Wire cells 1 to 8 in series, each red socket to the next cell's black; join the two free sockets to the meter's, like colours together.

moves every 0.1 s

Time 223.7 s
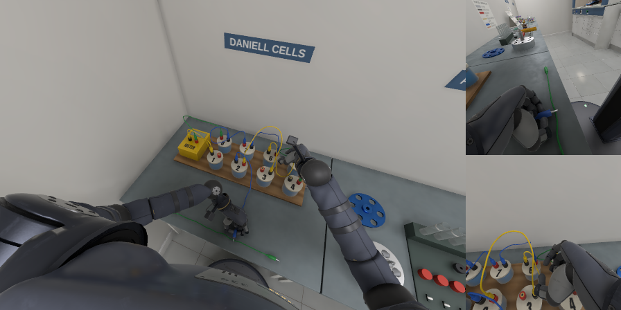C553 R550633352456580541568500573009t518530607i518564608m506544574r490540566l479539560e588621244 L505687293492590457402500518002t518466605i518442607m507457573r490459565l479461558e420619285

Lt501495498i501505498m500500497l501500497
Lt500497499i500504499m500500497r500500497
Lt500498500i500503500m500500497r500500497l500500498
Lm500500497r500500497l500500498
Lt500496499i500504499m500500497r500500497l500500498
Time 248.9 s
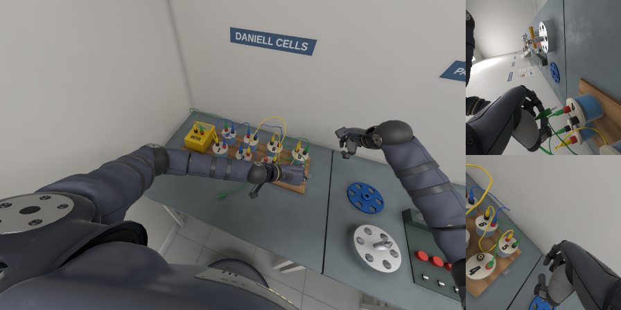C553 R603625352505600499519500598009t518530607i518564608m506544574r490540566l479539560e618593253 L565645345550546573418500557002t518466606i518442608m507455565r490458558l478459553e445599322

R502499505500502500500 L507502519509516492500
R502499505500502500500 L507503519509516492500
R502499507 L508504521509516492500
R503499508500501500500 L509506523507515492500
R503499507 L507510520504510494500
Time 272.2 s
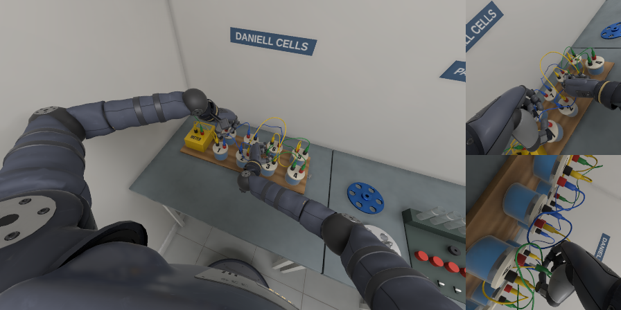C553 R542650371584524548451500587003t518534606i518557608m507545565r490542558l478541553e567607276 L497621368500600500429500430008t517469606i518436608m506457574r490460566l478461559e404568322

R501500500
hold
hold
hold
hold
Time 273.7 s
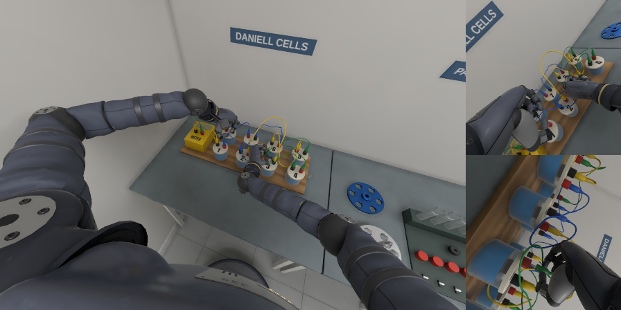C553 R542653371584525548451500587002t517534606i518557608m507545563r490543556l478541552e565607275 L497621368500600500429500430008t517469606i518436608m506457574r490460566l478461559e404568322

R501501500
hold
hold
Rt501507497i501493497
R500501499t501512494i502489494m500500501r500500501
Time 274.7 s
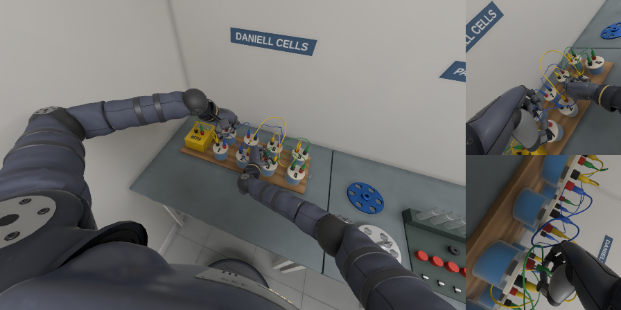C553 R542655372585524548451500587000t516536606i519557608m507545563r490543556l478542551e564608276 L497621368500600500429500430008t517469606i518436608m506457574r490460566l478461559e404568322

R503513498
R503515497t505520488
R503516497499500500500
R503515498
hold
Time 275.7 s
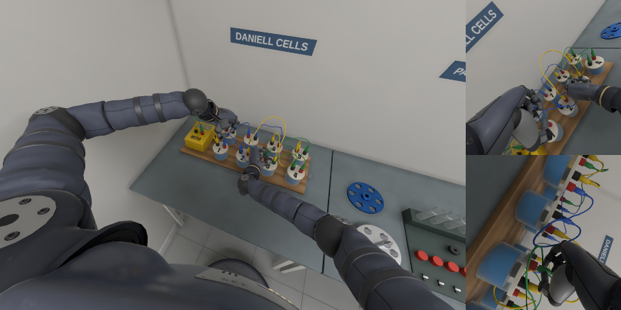C553 R542657372584524548451499587000t514536605i519557608m507545563r490543556l478542551e563608275 L497621368500600500429500430008t517469606i518436608m506457574r490460566l478461559e404568322

R502504500
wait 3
R501502500t506518489i504481487m500500501l501499501
R500499500499500501500t505509496i502491494m500499505r500498504e503497503
R501492501496500506500t504498500i500503499m500498508r500497508l501497505
R501485502493500512500t503494501i499507499m500500506r500499506l501498508
R500483502493500512500t501494501i498507500m499500506r500500503
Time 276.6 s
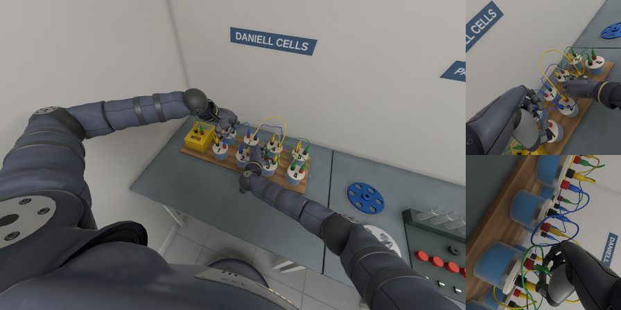C553 R542654371582535546451500587004t518533606i519560607m507543570r490540563l479539556e569607275 L497621368500600500429500430008t517469606i518436608m506457574r490460566l478461559e404568321

R500486502495500509500t500495500i499506500m499500504r500500502
R500493501497500505500t500498500i499504500m500500502r500500502
Rt500501500i500501500m500500501r500500502
Ri500499500
Rt499504500i500496500 L500500500
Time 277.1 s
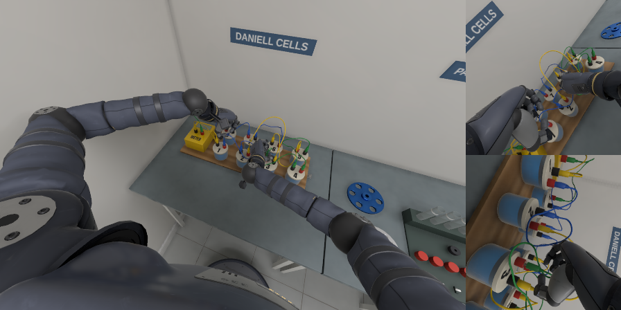C553 R542651372578544544451500587010t518530607i518566608m506543574r490541565l479539559e572606276 L497621368500600500429500430008t517469606i518436608m506457574r490460566l478461559e404568322

Rt500505500i501495500
Rt500503500i501495500
Rt500502500i500495500
Ri500495500
Rt500502500i500495500
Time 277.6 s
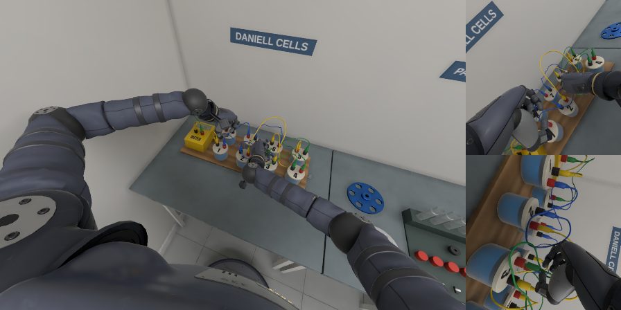C553 R542651372578544544451500587002t517534607i518558608m506543574r490541565l479539559e572606276 L497621368500600500429500430008t517469606i518436608m506457574r490460566l478461559e404568322

Rt500503500i501495500
Rt500498500i501495500
Ri500495500
Ri500498499
Rt500503498i500498498
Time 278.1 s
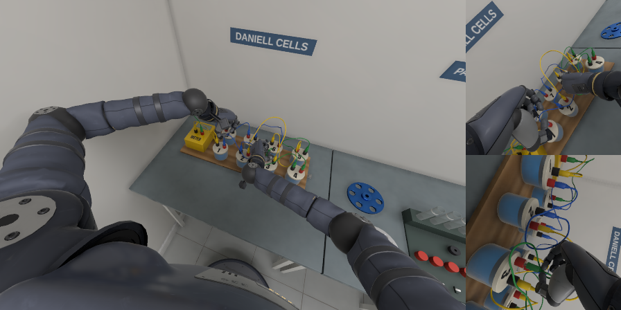C553 R542651372578544544451500587000t517533607i519552608m506543574r490541565l479539559e572606276 L497621368500600500429500430008t517469606i518436608m506457574r490460566l478461559e404568322

Rt501507497i501496497m500500498r500500498l500500498
R501500499t501508497i501495497m500500497r500500497
R501503499m500500497r500500497l501500497
R501506499i501495497m500500497r500500497
R501508499m500500497r500500497l501501498
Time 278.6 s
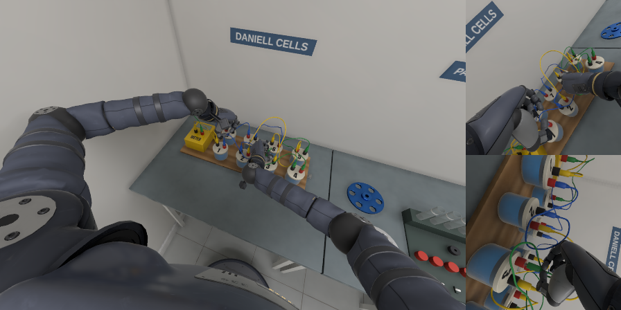C553 R542651372578544544451500587000t517536606i519552607m506543570r490541562l479539556e572606276 L497621368500600500429500430008t517469606i518436608m506457574r490460566l478461559e404568322

R502511498m500500497l500500498
R502514498m500500497r500500497l500500498
R502516497
R503519497m500500497r500501497l500501498
R503517497
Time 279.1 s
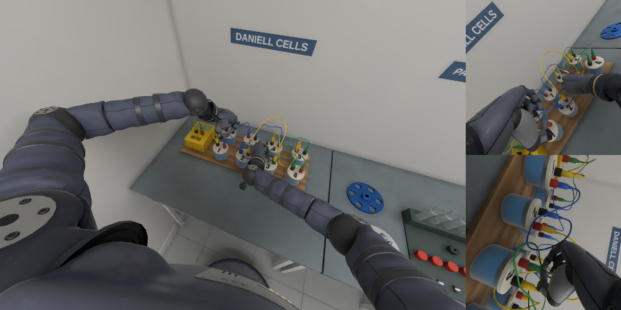C552 R543653372578543545451499587000t516536605i519552607m506543566r490541558l479540553e571607276 L497621368500600500429500430008t517469606i518436608m506457574r490460566l478461559e405568322

R503518497
Rt502505498m500501498r500501499l500501498
R503519497
hold
Rm500501500r499501499
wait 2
R502514498
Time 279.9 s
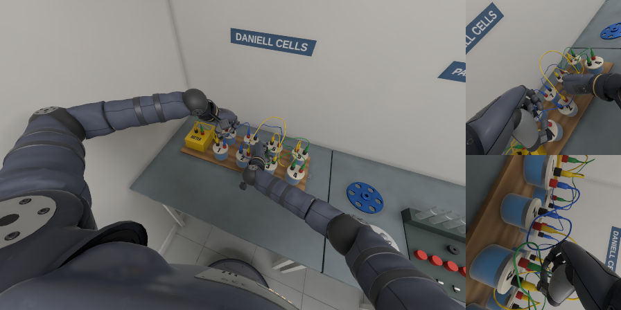C552 R543653373578543545451498587000t516537605i519553607m506545563r490543556l478541551e571607277 L497621369500600500429500430008t517469606i518436608m506457574r490460566l478461559e405568323

R501508499
R501503500
R500499501
R500498501t501502499i500498499m500500502r500499502l500499501
R499497500t501497501i499506500m500498504r500498507l501498505
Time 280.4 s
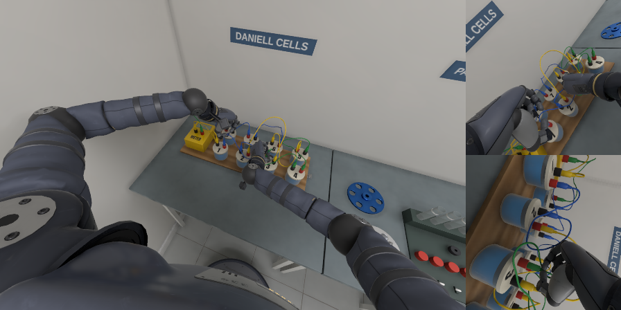C553 R542652372578544544451500587000t517536606i519552607m506545563r490542556l478541551e571607275 L497621368500600500429500430008t517469606i518436608m506457574r490460566l478461559e404568322

R495493498t500494501i498511501m500499507r500498506l501497506
R489489494t500494502i498511501l501499506 L500500499
R486488487t500496500m500500503r500500502 L499501494500499500500
R485489479t500499500m500500502r500500502l500501503e504503496 L498502488
R482486469i500501500m500500504r500500502l500500502e506505493 L497505482500496500500
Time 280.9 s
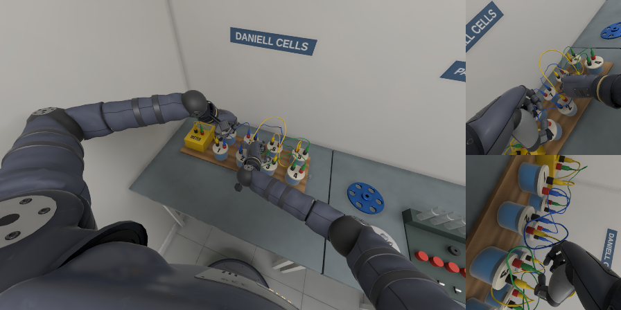C553 R537647366578544544451500587009t517530607i517565608m506544570r490540563l479539559e572607274 L496621366500600500430500429008t517469606i518436608m506457574r490460566l478461559e403568321

R480483460500500501500r500500502e505508490 L497508478500494500500
R482481455498500503500i500499500r500500502e508509486 L497512478500493500500
R490480453496501507500e513509485 L497515479500493500500
R504480454494501511500e524508481 L497519481500492501500
R519482457492501514500e534505477 L498520484500492501500
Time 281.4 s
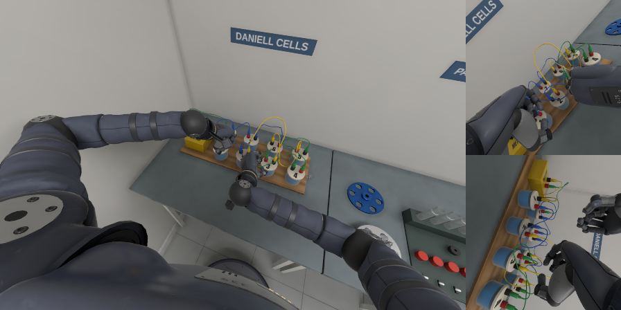C553 R531638343573554542450500587009t517530607i518564608m506544574r490540566l478539560e580612267 L495628355500600500439500420008t517469606i518436608m506457574r490460566l478461559e401571318

R535487467491501515500e543500473 L500521486500493500500
R546491476491501516500e549494470 L500523486500493500500
R552494483491500516500 L498524487500492500500
R553496486491500515500 L498523487500492500500
R552497485491500515500 L498521486500493500500
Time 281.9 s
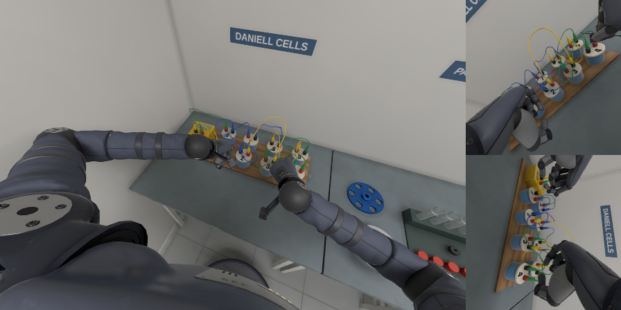C553 R553634330554578531451500587009t517530607i518564608m506544574r490540566l478539560e605608250 L494640348500600500451500413008t517469606i518436608m506457574r490460566l478461559e402579315

R551497482491500516500 L498520484500493500500
R549498477491501516500 L497519482500492501500
R547498473491501515500e540464456 L497517480500492501500e503511496
R543498471492500514500 L497513478500494500500
R538499470493500513500 L496509479500495500500
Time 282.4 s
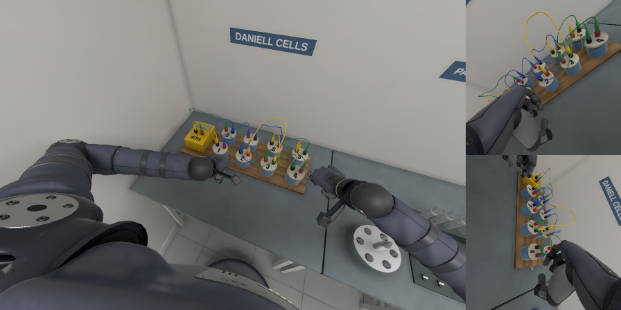C553 R578633317530594517451500587009t517530607i518564608m506544574r490540566l478539560e628591227 L492650338500600500463500407008t517469606i518436608m506457574r490460566l478461559e403585313

R528500474495500509500 L496505482
R518499481 L497502488
R509500489 L498501494
R503501495 L499501498
R501501499
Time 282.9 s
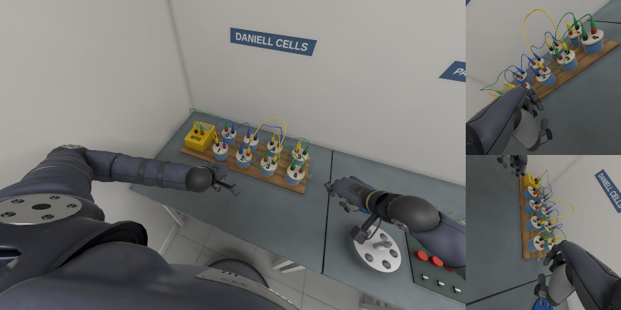C553 R587633308522597513451500587009t517530607i518564608m506544574r490540566l478539560e634581215 L491651332500600500466500406008t517469606i518436608m506457574r490460566l478461559e403587311

hold
hold
hold
hold
Rt499492500i499508500 L500500500t500508500i499492500
Rt498483504i498516503 Lt498515502i497484502
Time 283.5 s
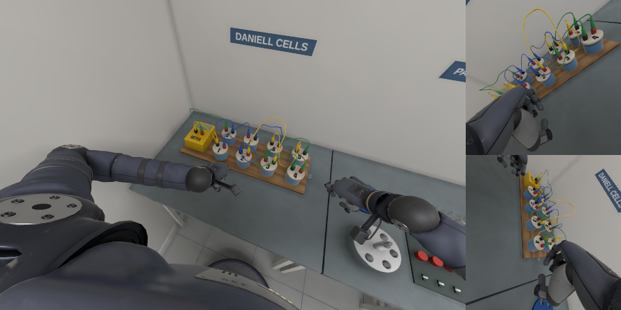C553 R587633308523597513451500587012t517528607i517566608m506544574r490540566l478539560e634581215 L491651332500600500466500406011t517471606i518434608m506457574r490460566l478461559e403587311

Rt497483510i498522514 Lt497517510i497478514
Rt499483515i499518516 Lt499517516i499482517
Rt503488512 Lt501513514i500490511
Rt501493507 Li500497504
Ri500500501
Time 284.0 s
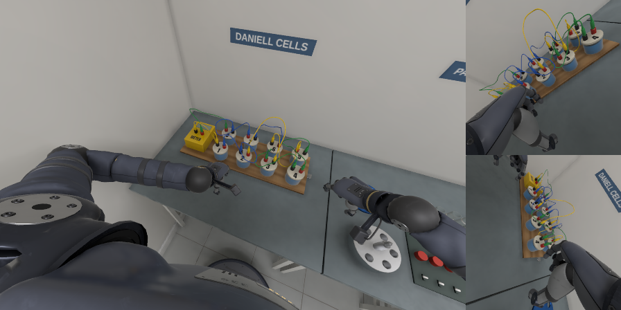C553 R587633308523597513451500587049t517504624i515591625m506544574r490540566l478539560e634581215 L491651332500600500466500406048t516496624i515409625m506457574r490460566l478461559e403587311

Lt500502500
Rt500499500 Lt500501500
Rt499499500 Lt499501500
hold
Lt499500500
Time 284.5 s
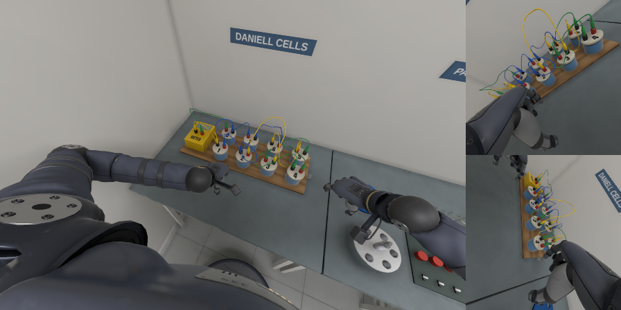C553 R587633308523597513451500587050t515503625i515591625m506544574r490540566l478539560e634581215 L491651332500600500466500406049t516497624i515409626m506457574r490460566l478461559e403587311

hold
hold
hold
hold
hold
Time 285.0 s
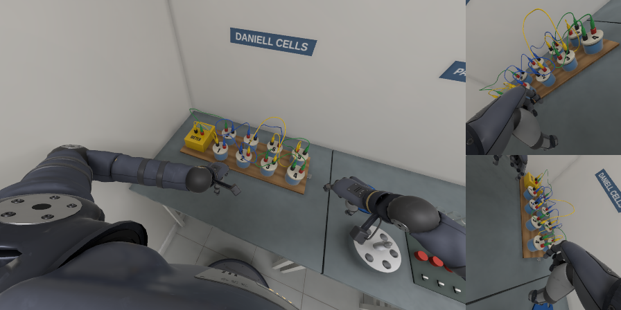C553 R587633308523597513451500587050t515503625i515591625m506544574r490540566l478539560e634581215 L491651332500600500466500406049t515497624i515409626m506457574r490460566l478461559e403587311

done
